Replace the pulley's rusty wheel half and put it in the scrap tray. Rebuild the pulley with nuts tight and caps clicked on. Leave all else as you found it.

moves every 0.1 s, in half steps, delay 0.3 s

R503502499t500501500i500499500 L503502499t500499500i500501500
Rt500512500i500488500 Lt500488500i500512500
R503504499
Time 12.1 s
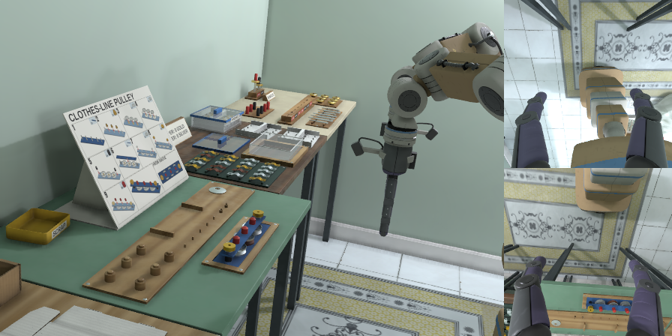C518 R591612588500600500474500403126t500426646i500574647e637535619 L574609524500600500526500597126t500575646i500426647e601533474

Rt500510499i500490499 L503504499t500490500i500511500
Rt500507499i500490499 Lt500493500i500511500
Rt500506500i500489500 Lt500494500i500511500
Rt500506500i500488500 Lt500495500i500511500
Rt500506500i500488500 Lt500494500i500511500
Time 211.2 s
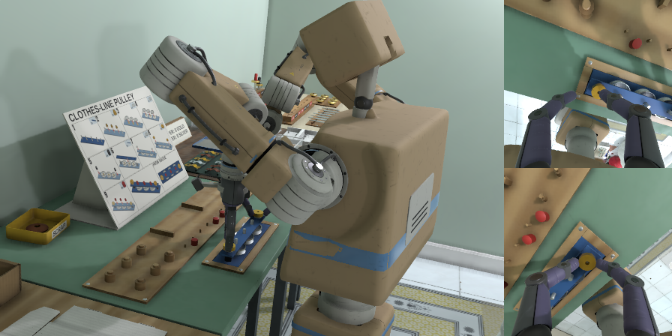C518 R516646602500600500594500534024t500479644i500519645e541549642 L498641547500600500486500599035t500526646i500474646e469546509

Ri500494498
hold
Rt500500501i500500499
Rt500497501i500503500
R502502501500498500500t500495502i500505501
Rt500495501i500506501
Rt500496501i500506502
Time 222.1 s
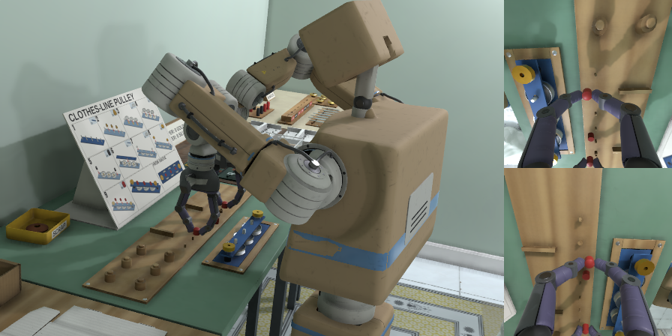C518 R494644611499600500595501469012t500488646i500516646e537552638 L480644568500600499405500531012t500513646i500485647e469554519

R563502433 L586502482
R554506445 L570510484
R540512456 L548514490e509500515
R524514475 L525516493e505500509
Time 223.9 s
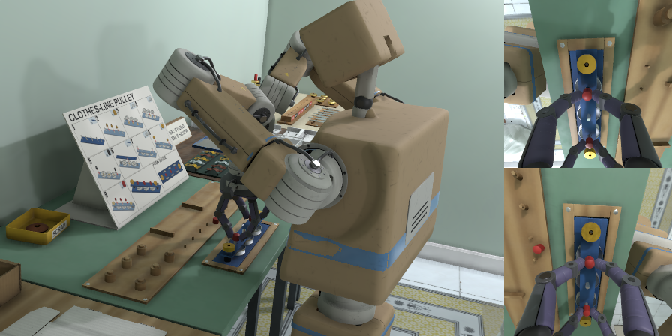C518 R511644591500600499595500470012t500488646i500516646e536550633 L502644563500600500405500530012t500513646i500485647e473553523

hold
R501504498t500502499i500497499 L503504499t500498499i500504498
R501506498t500501500i500500501 L503506499t500499500i500501500
Rt500498500i500502500 Lt500502500i500498500
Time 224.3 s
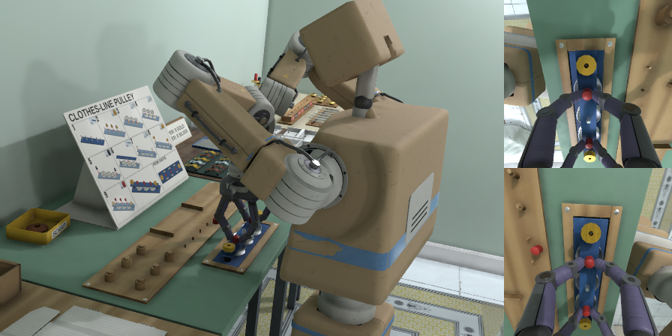C518 R511645591500600499595500470012t500488646i500516646e535551633 L502645563500600500405500530012t500513646i500485647e473553524

Rt500496500i500504500 Lt500504500i500495500
R503494499t500496500 L503494499t500506500i500494500
R504486500t500495500 L503486499i500497500
R504482500i500500499 L501482498
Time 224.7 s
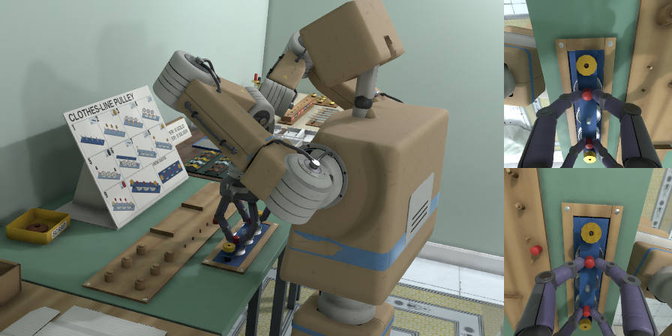C518 R511646591500600499595500470014t500487646i500517647e535551633 L502646563500600500405500530014t500514647i500484647e473554524

R504482500i500499500 L501484498i500501500
Rt500499500 L503490497
hold
R502502501
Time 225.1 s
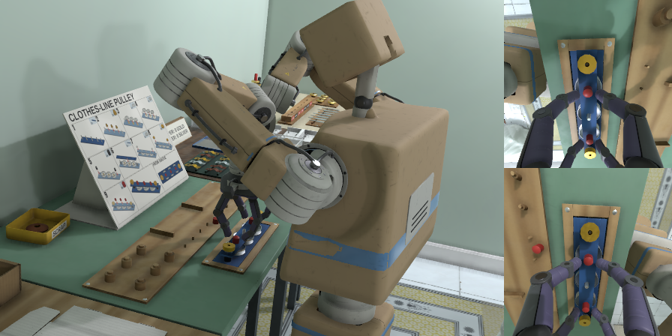C518 R512643591500600499595500470022t500481646i500520647e536550634 L503643563500600500405500530024t500520647i500480647e473552523

L500502500
hold
hold
Rt500505500i500495500 Lt500494500i500506500
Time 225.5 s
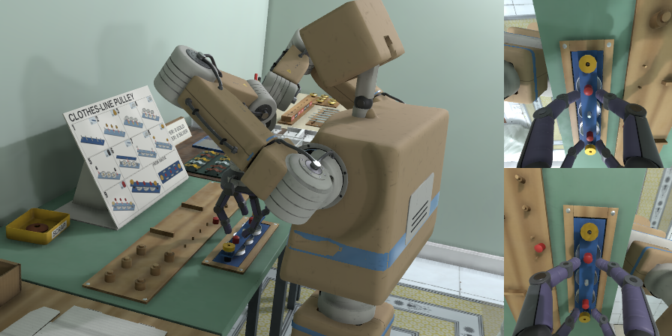C518 R512642591500600499595500470022t500480646i500519647e537549634 L503642563500600500405500530023t500520647i500480647e473551523

hold
Rt500505500i500495500 Lt500494500i500506500
Rt500505500i500495500 Lt500494500i500506500
Rt500505500i500495500 Lt500494500i500506500
Rt500505500i500495500 Lt500494500i500506500
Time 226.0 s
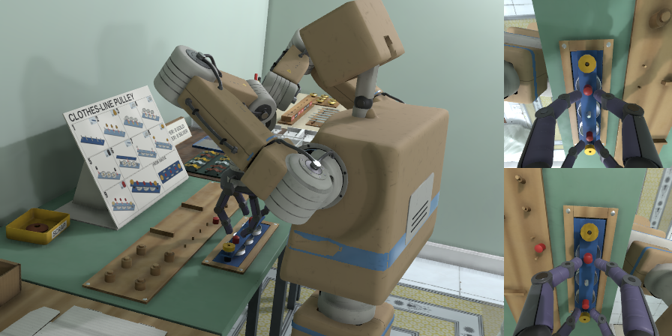C518 R512642591500600499595500470016t500484646i500516647e537549634 L503642563500600500405500530015t500516647i500484647e473551523

Rt500505500i500494500 Lt500494500i500506500
Rt500505500i500494500 Lt500496498i500506498
R503504499t500501499i500498499 L503504499t500485492i500522488
R501508498503500499500t500510496i500485493 L503508499t500480489i500529483
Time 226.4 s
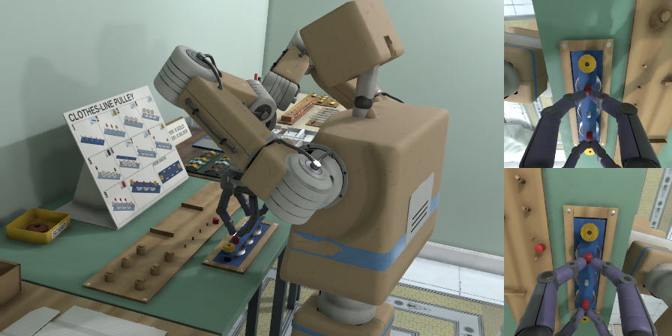C518 R512642591500600499595500470004t500490646i500511647e537549634 L503642563500600500405500530002t500509647i500491647e473551523

R501512498t500522488i500469480 L501512498t500487494i500519491
R501516498t500525485i500464475e497502497 L501516498t500495498i500508497
R501522498t500520488i500469481e496506500 L501522498
R502526501t500516491i500474486e494510499 L501526498t500494498
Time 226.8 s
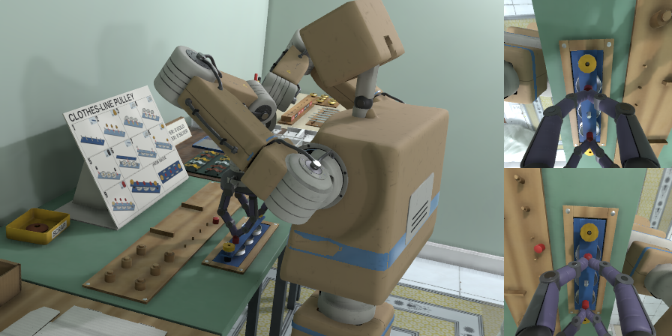C518 R512642591500600500595500470000t500493646i500507646e537549633 L503642563500600500405500530000t500505645i500494646e473551523

R500526500t500512494i500480490 L499526497i500509497
Rt500508497i500486494
Rt500505499i500491497
L501526498
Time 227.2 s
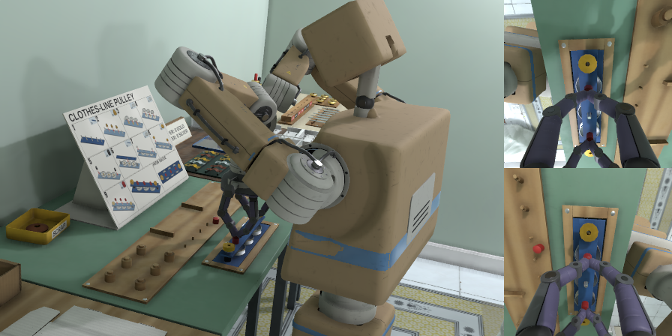C518 R512643591500600501595500470000t500495645i500506646e536549633 L503643563500600500405500530000t500505645i500493646e473552523

hold
R500520500t500502499i500493498 L501522498t500501501i500503500
R497512501t500492501i500503500 L501514498t500528508i500476507
R482504507t500482501i500514501 L500500496t500555506i500444505
R458494517499502502500t500480501i500518501 L499478493t500565498i500436499
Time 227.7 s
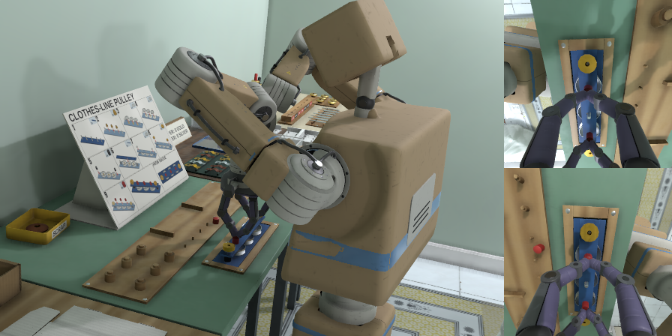C518 R512643591500600501595500470000t500495645i500507646e536549633 L503643563500600500405500530000t500505645i500493646e473552523

R437494525i500515501 L502452481t500542493
R422498530t500494500i500506499 L502444466t500519494
R425504529i500501500 L498442449
R437512525i500498500 L496442433
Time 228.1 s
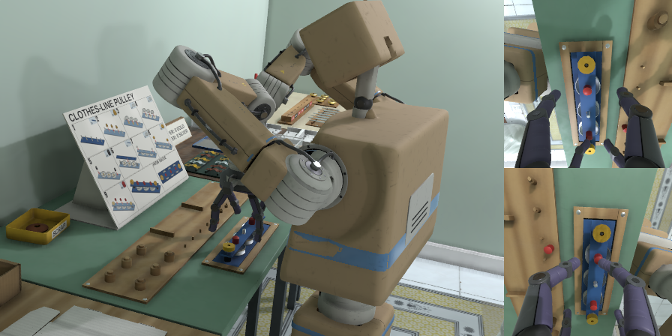C518 R505642594500600500595500469031t500477646i500525647e536549633 L502640562500600500405500530109t500564650i500439651e473551522

R461520516 L495448426e492462416
R482522506 L495454430
R497516501 L498464445
L500478463
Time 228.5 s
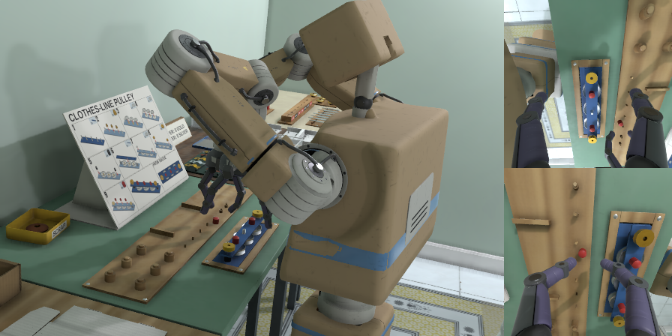C518 R491643600501600500595499469036t500474646i500527647e533552629 L501627550500600501405500530126t500574646i500426647e472543510

R502504501 L500488478
hold
hold
hold
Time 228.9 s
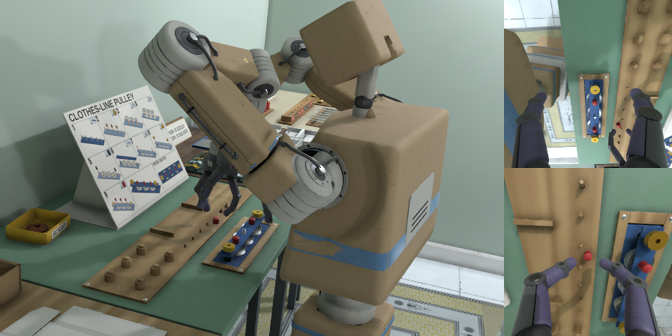C518 R489646600500600500595500469035t500474646i500526647e532554629 L500620540500600501405500530126t500575646i500426647e471538495

hold
R503514499t500505500i500495500
R503524499
R503530499i500495500
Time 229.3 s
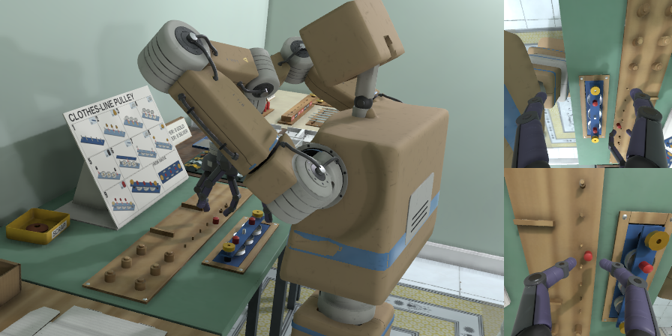C518 R489646600500600500595500469035t500474646i500526647e532554629 L500620539500600500405500530126t500575646i500426647e471538494

R503528499t500505500i500495500
R503518499i500495500
Rt500504500i500495500
Rt500504500i500495500
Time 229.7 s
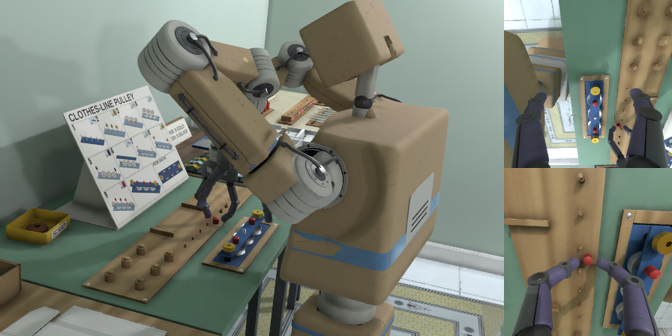C518 R489651600500600500595500469025t500479646i500521647e530557629 L500620539500600500405500530126t500575646i500426647e471538494

Rt500504500i500495500
R502502501t500504500i500495500
Rt500501500i500497499
Rt500504498i500493497
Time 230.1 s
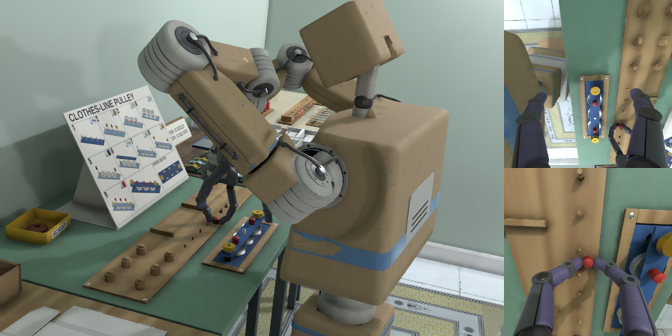C518 R489652600500600500595500469014t500484646i500515647e530558629 L500620539500600500405500530126t500575646i500426647e471538494

hold
Rt500506498i500492497
R503500499i500493498
R503492499
R503482499
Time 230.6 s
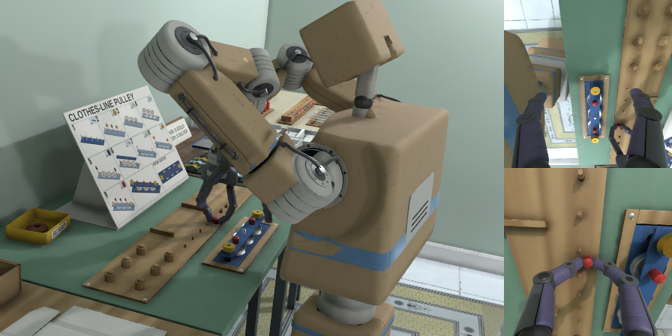C518 R489652600500600500595500469012t500485646i500513646e530558629 L500620539500600500405500530126t500575646i500426647e471538494

R502478501t500504499
R503476499t500503499i500494498
R508468492501500498500
R516462483e512470488
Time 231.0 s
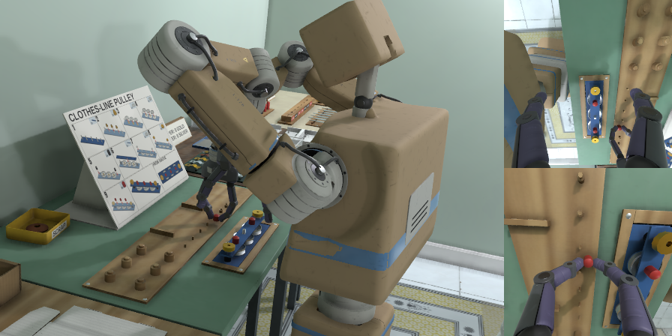C518 R489649600500600500595500469011t500486646i500514647e530557629 L500620539500600500405500530126t500575646i500426647e471538494

R532472461e511472485
R548486438
R558496425
R561500424
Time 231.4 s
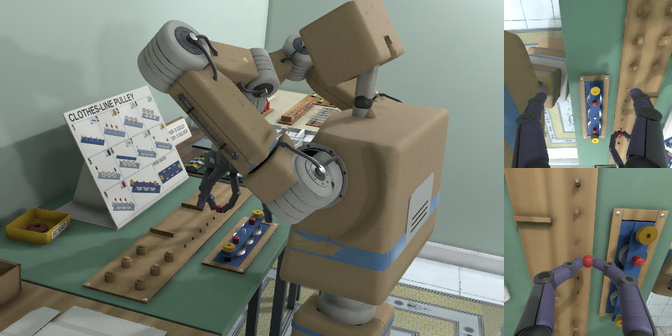C518 R491642598500600501595500469012t500485646i500514647e532552628 L500620539500600500405500530126t500575646i500426647e471538494

R552506435
R538512451
R523514473
R509512489
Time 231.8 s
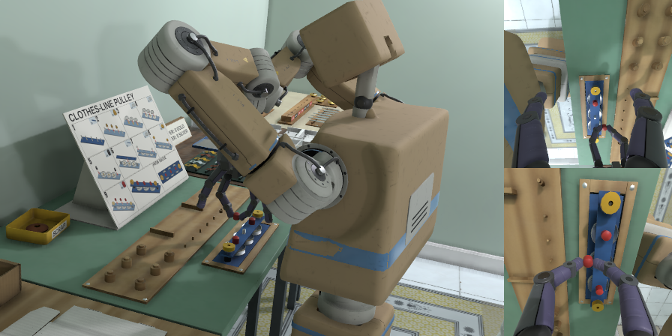C518 R503641582500600501595500469012t500485646i500514647e533549623 L500620539500600500405500530126t500575646i500426647e471538494

R503508497
hold
hold
R503502499499502502500
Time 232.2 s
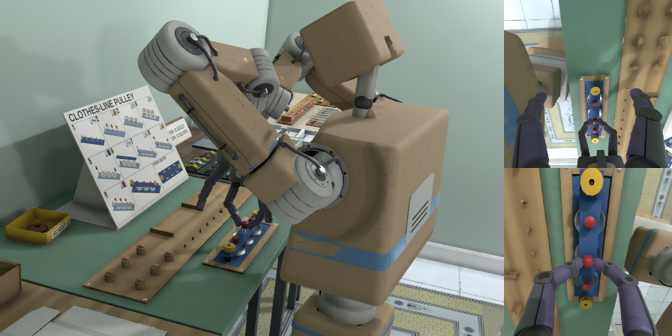C518 R507643577501600501595500469012t500485646i500514647e531551620 L500620539500600500405500530126t500575646i500426647e471538494

R502504496
R501508498
R501510498
R503510499
R503508499
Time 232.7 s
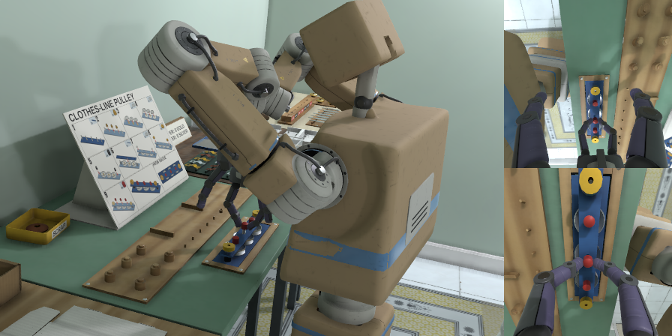C518 R507643577500600500595500468012t500485646i500514647e531551620 L500620539500600500405500530126t500575646i500426647e471538494

R502506501
hold
hold
hold
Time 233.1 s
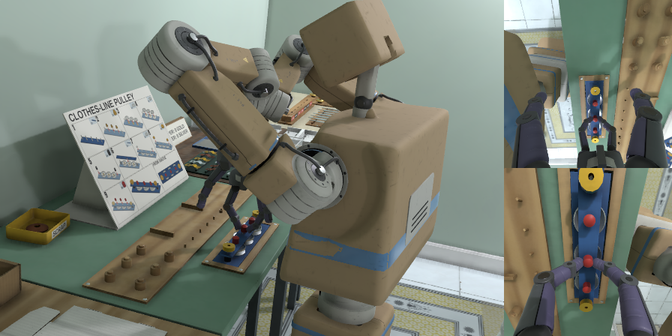C518 R507645576500600500595500468012t500485646i500514647e530552620 L500620539500600500405500530126t500575646i500426647e471538494

R503504499t500502499i500497499
R503506499t500499500i500499500
Rt500498500i500502500
Rt500496500i500504500
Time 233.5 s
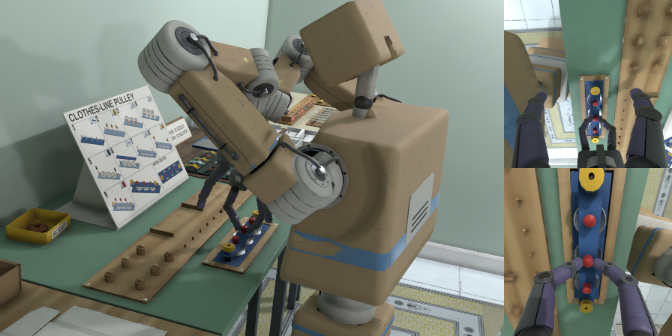C518 R507645576500600500595500468012t500485646i500514647e530552620 L500620539500600500405500530126t500575646i500426647e471538494

R502494501t500495500i500506500
R503486503t500497500
R503482503i500502500
R504482502
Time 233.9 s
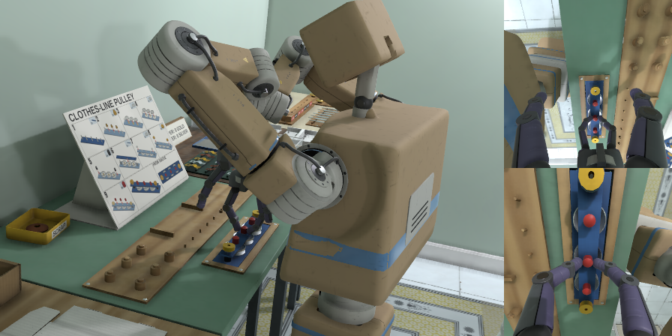C518 R507646576500600500595500468016t500483646i500516647e530553620 L500620539500600500405500530126t500575646i500426647e471538494

hold
R502498501
hold
hold
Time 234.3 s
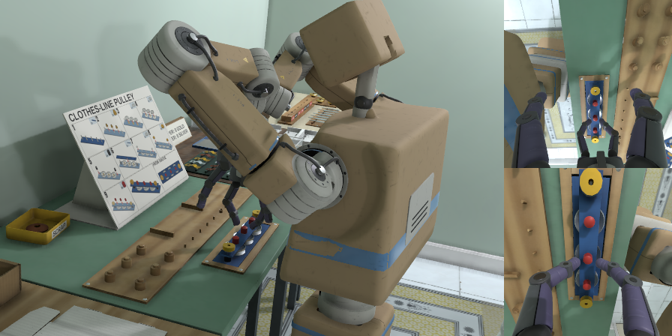C518 R507642577500600500595500468023t500480646i500520647e531551620 L500620539500600500405500530126t500575646i500426647e471538494

Rt500506500i500494500
hold
Rt500506500i500494500
Rt500506500i500493500
Rt500506500i500494500
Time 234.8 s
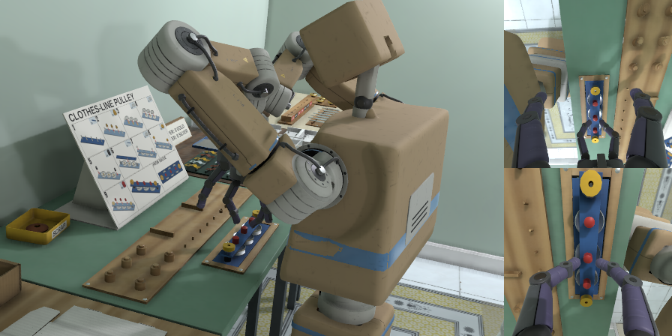C518 R507642577500600500595500468021t500481646i500519647e532550621 L500620539500600500405500530126t500575646i500426647e471538494

Rt500506500i500493500
Rt500506500i500493499
R502506501t500505498i500492497
R502512501t500516492i500476487
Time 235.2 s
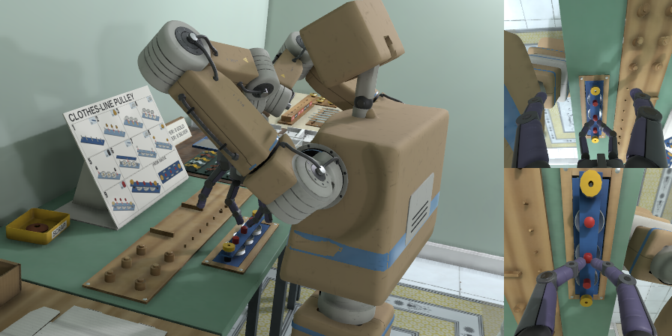C518 R507642577500600500595500468005t500489646i500511647e531550621 L500620539500600500405500530126t500575646i500426647e471538494

R503516499t500511494i500482491
R500520500t500505498i500490496
R500524500
R500528500498498499500
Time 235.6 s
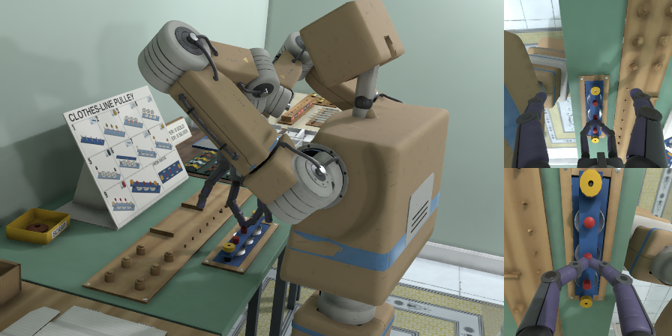C518 R507642577500600500595500468000t500494646i500506646e531551621 L500620539500600500405500530126t500575646i500426647e471538494

Ri500490497
R502526501500500500500
hold
hold
